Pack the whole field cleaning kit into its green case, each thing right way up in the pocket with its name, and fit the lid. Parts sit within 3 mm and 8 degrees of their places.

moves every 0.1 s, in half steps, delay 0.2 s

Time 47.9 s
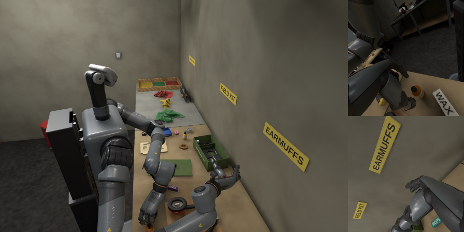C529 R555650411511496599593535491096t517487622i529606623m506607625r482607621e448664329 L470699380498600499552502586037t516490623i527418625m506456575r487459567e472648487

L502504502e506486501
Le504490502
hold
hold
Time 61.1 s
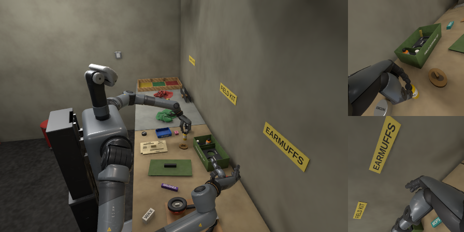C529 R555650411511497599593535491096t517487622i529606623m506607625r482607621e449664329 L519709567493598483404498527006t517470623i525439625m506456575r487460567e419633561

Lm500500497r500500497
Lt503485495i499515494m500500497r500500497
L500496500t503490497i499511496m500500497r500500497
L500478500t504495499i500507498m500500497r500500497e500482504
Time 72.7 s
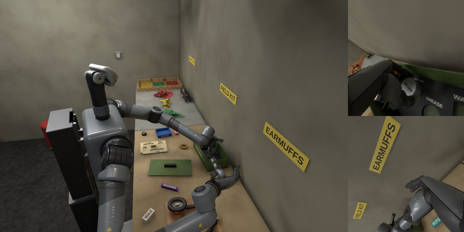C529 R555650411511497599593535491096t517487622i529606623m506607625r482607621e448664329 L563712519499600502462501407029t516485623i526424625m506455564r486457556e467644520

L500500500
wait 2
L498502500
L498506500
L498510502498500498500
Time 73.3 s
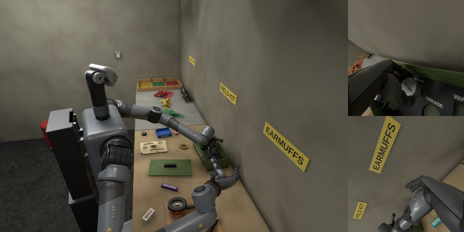C529 R555650411511497599593535491096t517487622i529606623m506607625r482607621e448664329 L563712519499600502462501407029t516485623i526424625m506455564r486457556e467645520

L498510500
L500510500
L500510500t505480497i498519496
L500510500
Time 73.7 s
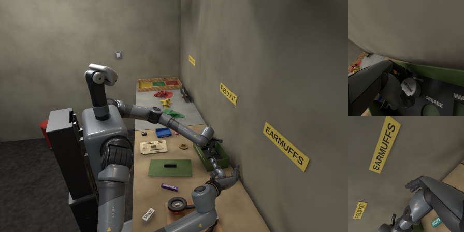C529 R555650411511497599593535491096t517487622i529606623m506607625r482607621e448664329 L562714519500600501462501407029t516485623i526424625m506455564r486457556e466645520

L500510500
L500510500
L500510500
L500508500
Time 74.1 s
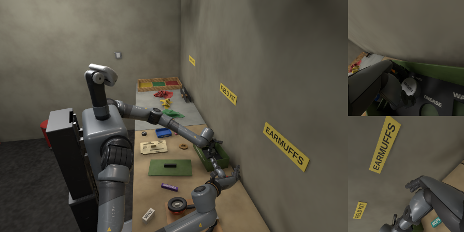C529 R555650411511497599593535491096t517487622i529606623m506607625r482607621e448664329 L562716520500600501462501407029t518485624i526424625m506455564r486457556e467647519

hold
hold
hold
L500502500t501490499i499510499
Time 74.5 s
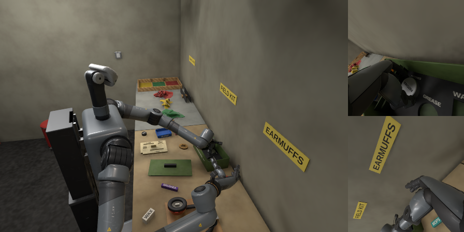C529 R555650411511497599593535491096t517487622i529606623m506607625r482607621e448664329 L562718520500600501462501407029t517486624i526424625m506455564r486457556e467647518

Lt499500500i500501500
Lt500501500i500499500
L500500500t500502500i500499500
L500498500498500500500t501502500i500498500e502492506
L498494500t501503500i500498500
L498480500t500504500i500494500m500501504r500501504
L500464500i500495500m500501507r500501505
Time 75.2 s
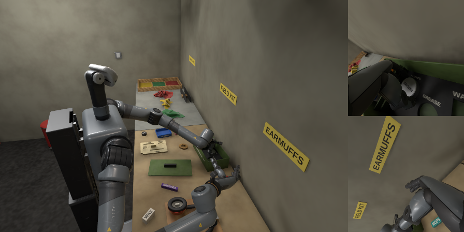C529 R555650411511497599593535491096t517487622i529606623m506607625r482607621e449664329 L562718520500600500462500407034t518489624i526421625m506455564r486457556e467646519

L500446500t499501500m500501507r500501505
L500438500m500500506r500501505
L500444500m500500504r500501505
L500456500m500500503r500501504
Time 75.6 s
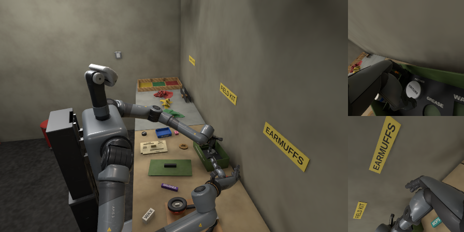C529 R555650411511497599593535491096t517487622i529606623m506607625r482607621e449664329 L562709519501600500462500407038t517491624i527416625m506457571r487459561e466644522

L500476502
L500492500r500500501
Lr500500501
hold
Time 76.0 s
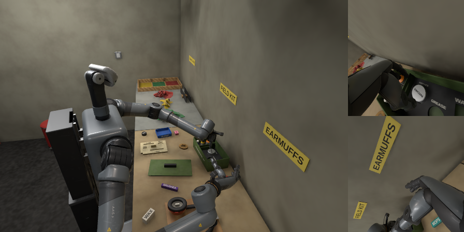C529 R555650411511496599593535491096t517487622i529606623m506607625r482607621e449664329 L562701520500600500462500407038t517491624i527416625m506457574r487460566e466640525

L500498498t500504500i500497500
L501484490500504498500t500509500i501491500
L504468476498512496500t500510500i501491500e497482514
L510464449495526492500
L516470424493538491500t500503500
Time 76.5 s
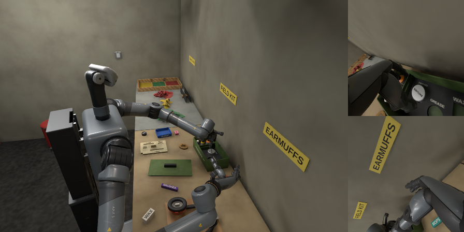C529 R555650411511497599593535491096t517487622i529606623m506607625r482607621e449664329 L563698517502600499458500409049t517498624i528409625m506457574r487460567e466638526

L518482408491544489500
L522492402489546489500e502500498
L523502398487546491500e505500490
L524508400485548491500
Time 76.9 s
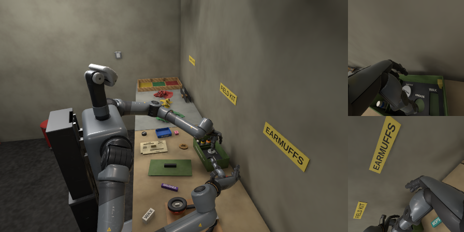C529 R555650411511496599593535491096t517487622i529606623m506607625r482607621e448664329 L566693501508599493436499423053t517501624i528407625m506457574r487460567e465638527

L522518400483548491500
L522526404483546493500
L522540410483546493500
L521550418486544495500e510520457
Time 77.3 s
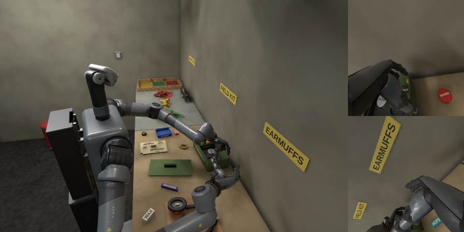C529 R555650411511497599593535491096t517487622i529606623m506607625r482607621e449664329 L572697476508597478411497455053t517501624i528407625m506457574r487460567e468641522

L515558441488536497500e511518459
L511556463490528497500e507520463
L505548484494516499500e502518474
L501536494496506498500
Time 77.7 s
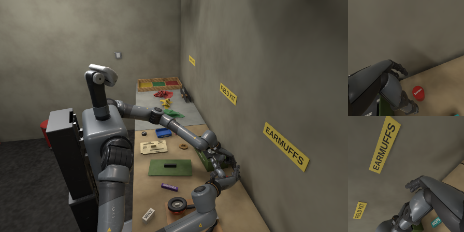C529 R555650411511497599593535491096t517487622i529606623m506607625r482607621e449664329 L575707462503595468402496479053t517501624i528407625m506457574r487460567e470644515

L500520500
L500506502500500500500
hold
L500500500
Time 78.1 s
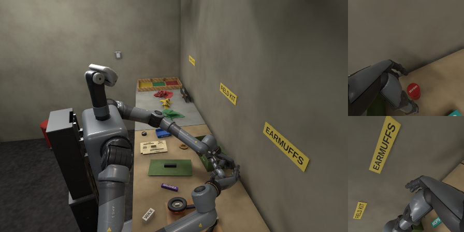C529 R555650411511497599593535491096t517487622i529606623m506607625r482607621e449664329 L575713461501594466401496485053t517501624i528407625m506457574r487460567e470647511

hold
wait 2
L499514494t500495500i499505500
L499528488t500489500i499510500
L499530488t500489500i499511500
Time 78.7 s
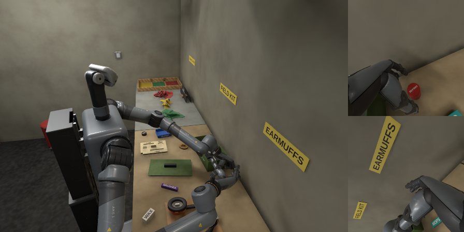C529 R555650411511497599593535491096t517487622i529606623m506607625r482607621e449664329 L576713461502594466401496484053t517501624i528407625m506457574r487460567e470647510

L499524492t500489500i499511500
L500512496t500490500i499511500
Lt500491500i499512500
L500500500t500492500i499512500
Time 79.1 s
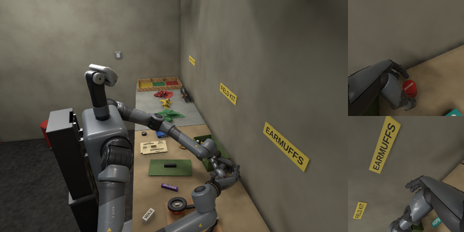C529 R555650411511497599593535491096t517487622i529606623m506607625r482607621e449664329 L575719458501594466401496484033t517489624i527420625m506457574r487460567e470649506

Lt500493500i499506500
Lt500502500
Lt501495499i499508498m500500499r500500499
Lt502488497i499515495m500500497r500500497
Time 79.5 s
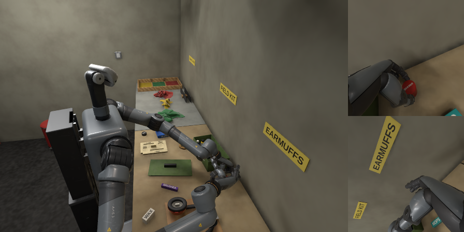C529 R555650411511497599593535491096t517487622i529606623m506607625r482607621e449664329 L575719458501594466401496484022t516482624i526430626m506457574r487460567e470650506

Lt502482496i499517494
Lm500500497r500500497
Lt502480496i498518495m500500497r500500497
L498496500m500500497r500500497
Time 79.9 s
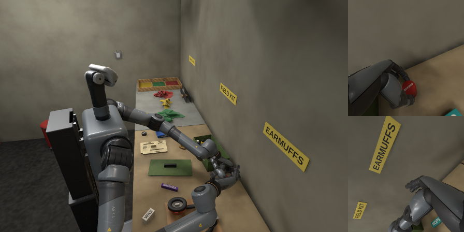C529 R555650411511497599593535491096t517487622i529606623m506607625r482607621e449664329 L575719458501594466401496484021t516482623i525432624m506457572r487460564e470650506

L498478500m500500497r500500497
L500454504500504500500
L497430512500512500500t504481496m500500497r500499497
L492416525500520500500e501452556
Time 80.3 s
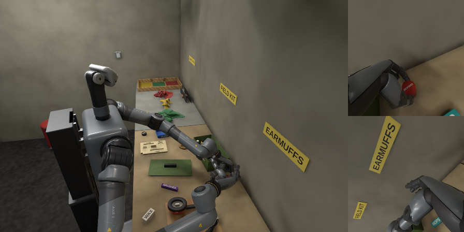C529 R555650411511497599593535491096t517487622i529606623m506607625r482607621e449664329 L575716458501594466401496485021t515482623i525432625m506456568r487460560e470649507

L486414545500524502500e495446565
L479420564500526502500t505481497m500499498r500499498e486452569
L475436578500528500500e476462570
L470452591500528500500
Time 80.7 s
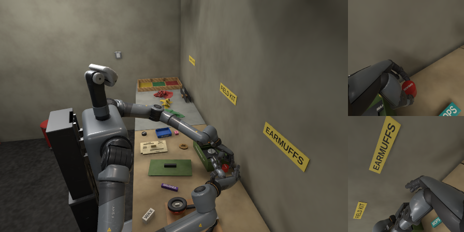C529 R555650411511496599593535491096t517487622i529606623m506607625r482607621e449664329 L573699466496594467400496499021t515481623i525432625m506456566r487459558e470640518

L468470599500528502500
L466488601500528502500
L468510599500526502500
L470530593500524502500
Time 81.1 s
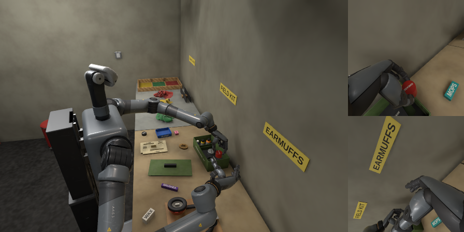C529 R555650411511496599593535491096t517487622i529606623m506607625r482607621e449664329 L567690485490594469402496519021t516482623i525432625m506455564r487458557e463634532

L478548568500520500500
L487564541500512500500
L493570517500506502500e506524481
L498566504e510522477
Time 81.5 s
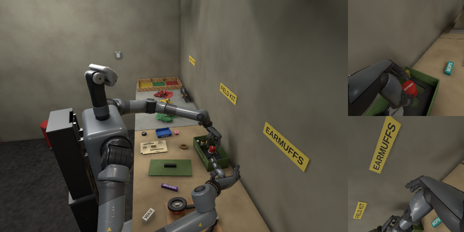C529 R555650411511497599593535491096t517487622i529606623m506607625r482607621e449664329 L561700503484594471407496535021t516482623i525432625m506455564r487458557e458639536

L500552500e506522479
L500536500e505514486
L500518500
hold
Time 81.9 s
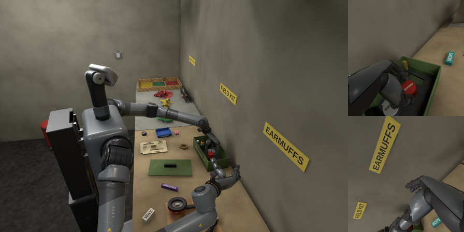C529 R555650411511497599593535491096t517487622i529606623m506607625r482607621e449664329 L560711504483594471407495536021t516482623i525432625m506455564r487458557e460643533

hold
L500500500
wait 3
L500500500
L500504500
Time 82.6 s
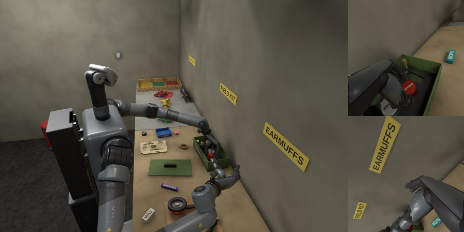C529 R555650411511497599593535491096t517487622i529606623m506607625r482607621e449664329 L560712504483594471407495536021t516482623i525432625m506455564r487458556e460644532

L502508500
L502510500
L500510500
L500510500
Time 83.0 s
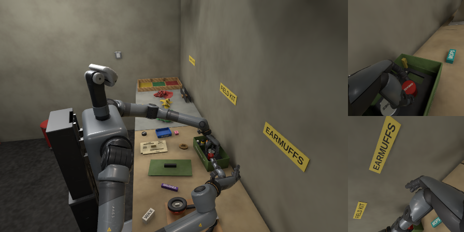C529 R555650411511497599593535491096t517487622i529606623m506607625r482607621e449664329 L561714504483594471407495536021t516482623i525432625m506455564r487458557e461644531

L500508500
L500508500
L500510500
L500510500
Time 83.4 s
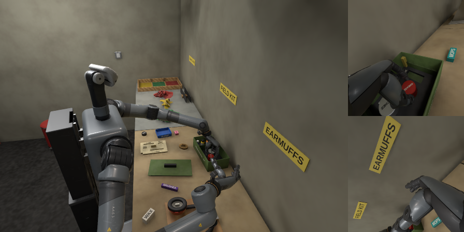C529 R555650411511497599593535491096t517487622i529606623m506607625r482607621e449664329 L561716504483594471407495536021t516482623i525432625m506455564r487458556e461645530

L500508502
L500508502
L500506500
hold
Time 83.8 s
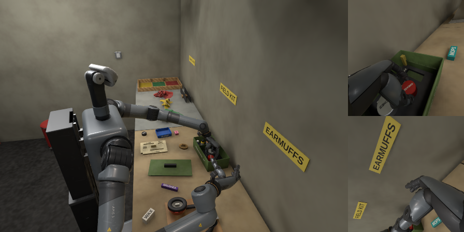C529 R555650411511497599593535491096t517487622i529606623m506607625r482607621e449664329 L561718504483594471407495536021t516482623i525432625m506455564r487458556e462646528

hold
L500502500t501490499i499510498
Lt499500500i500501500
L500502500t500501500i500499500
L500502500t500501500i500498500
L500500500t500502500i500498500
L500494500t500502500i500497500
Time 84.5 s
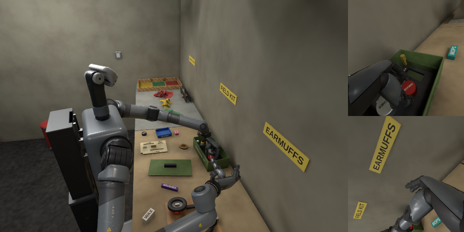C529 R555650411511497599593535491096t517487622i529606623m506607625r482607621e449664329 L561719504483594471407495536024t516484624i526431625m506455564r487458556e462646528

L500474500t501508500i501490500m500501504r500501504
L500452500t501511500i501485500m500500506r500501505
L498434500t501515500i502482500m500500506r500501505
L496428498t501516500i502483500m500500506r500501506
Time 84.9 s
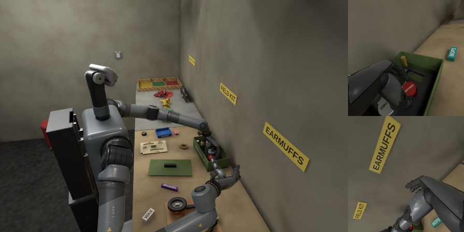C529 R555650411511497599593535491096t517487622i529606623m506607625r482607621e449664329 L561713504484594471407495536035t516491624i526421626m506456567r487459560e461644531

L491436493500502500500t500517498i501483499m500500505r500501505e489466531
L484448479500506500500t500510499e486472527
L464462459500516500500t500503499m500500502r500500502e482486526
L446470436498528500500e480494524
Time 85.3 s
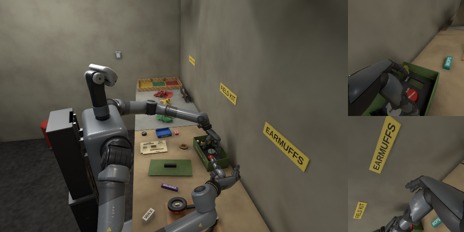C529 R555650411511496599593535491096t517487622i529606623m506607625r482607621e449664329 L559700502483595472408495538065t517510623i528400625m506456574r487460566e458638537

L435476423498536500500e485498517
L431482418498538500500e491502511
L428488414500540500500e493500507
L426492412500540502500e498502500
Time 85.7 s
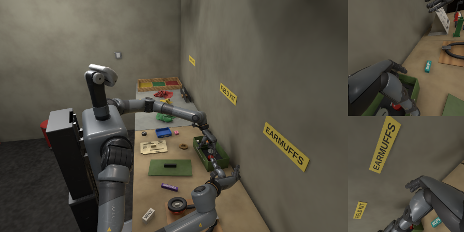C529 R555650411511497599593535491096t517487622i529606623m506607625r482607621e449664329 L546694487478595476419496559065t517509623i529398625m506456575r487460567e454637542

L426494412498540502500e504504496
L428496412498540502500
L428498414498540500500
L428500414500540500500
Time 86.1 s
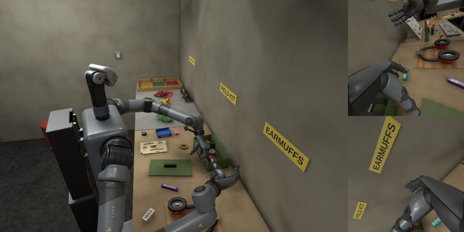C529 R555650411511497599593535491096t517487622i529606623m506607625r482607621e449664329 L530693468471594484440496580065t517509623i529398625m506456575r487460567e455638541

L426502414500538500500
L426502414500538502500e524504472
L426504414498540502500e527504466
L428506412498540500500
